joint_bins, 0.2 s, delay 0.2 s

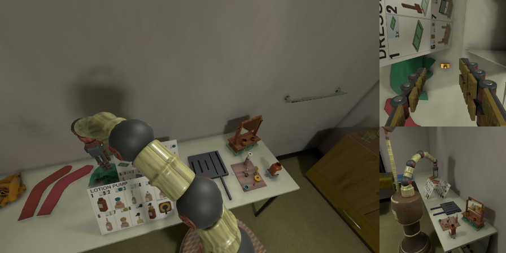R joints -23 34 21 63 -1 63 -53, 692 280 294, -1 -1 -100, -97 24 1, 51. Torso joints 318. Base. Head -33 43. Camera 49 150 1015, 61 -40 -68, -55 -84 1

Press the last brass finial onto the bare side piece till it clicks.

123 143 128 118 128 123 135 98 128 128 128 128 128 128
